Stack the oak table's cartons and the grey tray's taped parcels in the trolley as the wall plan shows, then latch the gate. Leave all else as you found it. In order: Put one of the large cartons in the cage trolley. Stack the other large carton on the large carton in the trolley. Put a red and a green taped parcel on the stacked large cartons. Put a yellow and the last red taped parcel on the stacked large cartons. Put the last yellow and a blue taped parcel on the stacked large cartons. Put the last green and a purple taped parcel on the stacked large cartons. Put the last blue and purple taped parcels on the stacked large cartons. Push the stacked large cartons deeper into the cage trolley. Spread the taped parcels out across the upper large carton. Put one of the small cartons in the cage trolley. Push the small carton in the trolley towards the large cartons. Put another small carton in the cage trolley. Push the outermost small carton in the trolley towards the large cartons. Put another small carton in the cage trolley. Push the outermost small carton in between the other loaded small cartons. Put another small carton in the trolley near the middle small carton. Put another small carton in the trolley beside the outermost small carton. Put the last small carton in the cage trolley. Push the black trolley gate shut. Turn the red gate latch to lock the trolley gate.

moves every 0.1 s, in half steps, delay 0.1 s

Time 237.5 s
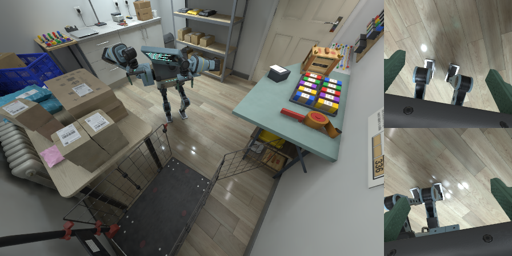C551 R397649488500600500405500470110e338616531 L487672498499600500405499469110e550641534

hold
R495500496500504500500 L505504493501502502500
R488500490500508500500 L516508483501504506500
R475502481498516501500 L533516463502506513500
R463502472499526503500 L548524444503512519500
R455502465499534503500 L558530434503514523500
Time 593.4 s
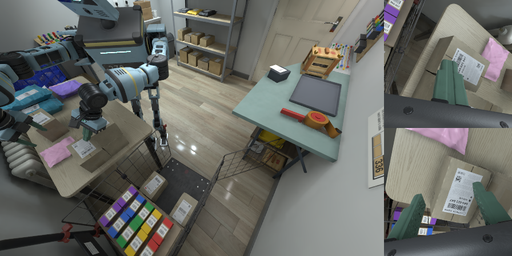C551 R321622341496598520515481597066e298571403 L380620332450583474416462539000e456580407

B468467439
B470469442
B472470445
B474472450
B475474453
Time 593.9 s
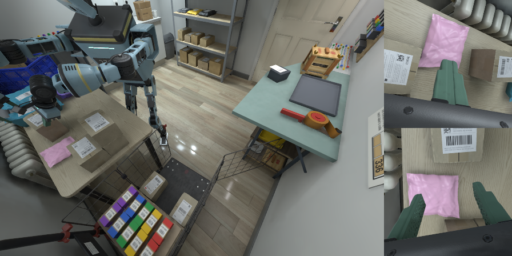C551 R269622377501598520536481591066e260571442 L324619355445583486427462557000e415580410

B478477459
B481480464
B484482469
B487485474
B490489479
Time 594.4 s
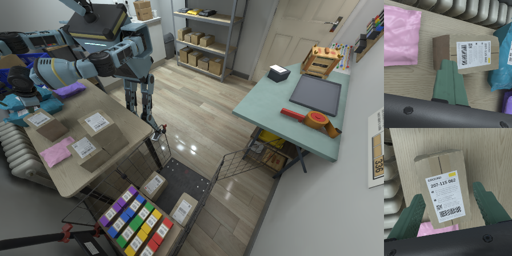C551 R239622407504598520550481585066e240571473 L290619378444583494437462568000e388580418

B493492486
B497496493
hold
hold
hold
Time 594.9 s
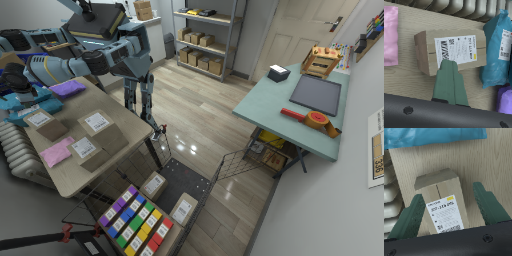C551 R231622417505598519554481582066e235571483 L280619385444582497440462571000e380580421

hold
hold
hold
hold
R500518500 L500518500
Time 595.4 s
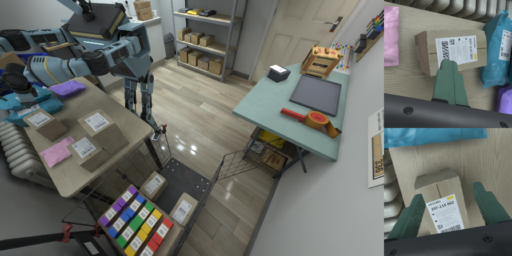C551 R231622417505598520554481582066e235571483 L281620385443582497440462570000e380580421

R497540499 L500540500
R495566498500498500500 L499568498
R496582497 L499584498500498500500
R496592497500498500500 L501592497502498499500
R496588497 L501588497
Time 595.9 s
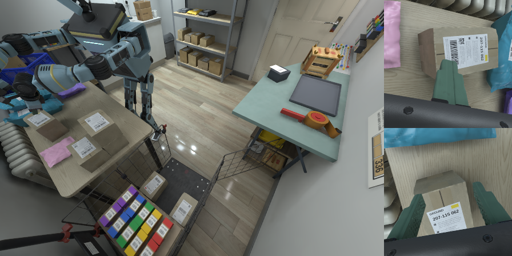C551 R230635417505598520553481583066e235578482 L281633385444583497440462570000e380587421

R497574499 L500576500500498500500
R497562499e510526493 L498562501
R500550500 L498550501
R500544500 L501546502
R500542500 L500542500
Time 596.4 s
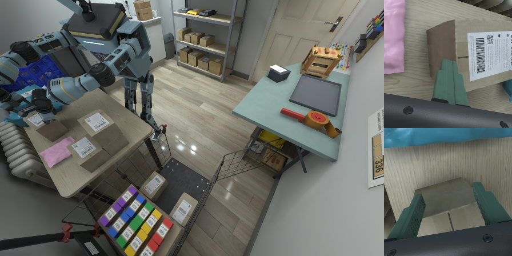C551 R230655416505598520552481583066e237588480 L280653384444583496439462569000e378597423

R502538499 L498536501
R507526496 L494526505
R511516495 L488514508
R513506491 L486506507
R515502490 L486502507
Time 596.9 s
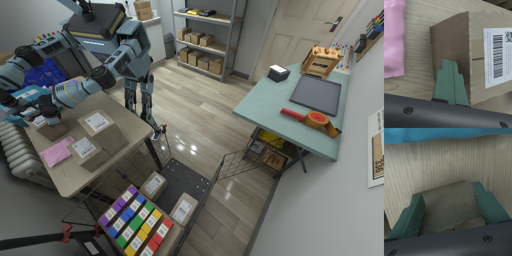C551 R231663415505598520552481583066e240593479 L279661385444583496439462569000e376602425

R514500493 L487500509
R516500492 L485500510
R516500492
R516500492
hold
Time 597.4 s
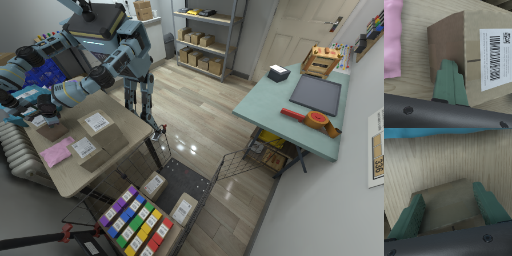C551 R232664415505598520553481582066e241593478 L278661386445583495438463569000e374602426

hold
R516500492 L483498515
R518498491 L481496519
R518494491 L479492520
R518490491 L481484519
R518478491 L481472519
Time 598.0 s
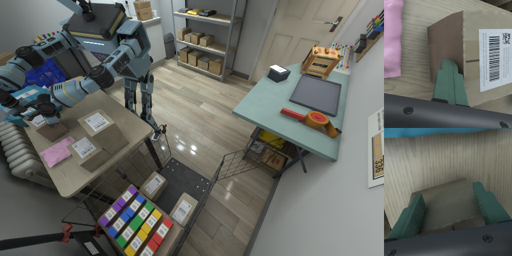C551 R232663414505598520553481582066e241593478 L278661386446584494437464568000e374601426

R518464491 L481458519
R520450492 L482444518
R522440491499496498500 L486436521503504505500
R523436497499494498500e489460505 L490428530504502507500
R523436506500492500500e483456511 L494428541504500507500
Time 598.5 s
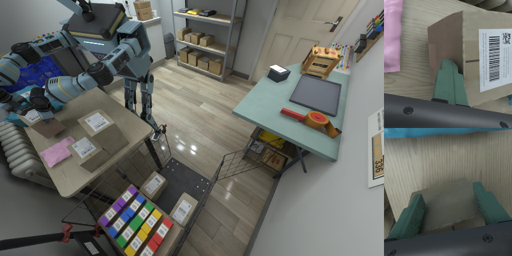C551 R232652414505598520552481583066e239588479 L278650386446584494436464568000e376596424

R521440519500488500500e474460520 L497434555505496504500
R518444527499486498500e468464530 L498438571505494504500
R514444536499484498500 L496438581505492504500
R511444539500484500500 L495440586505490504500e517450494
R510446542500484500500 L495440588505490504500
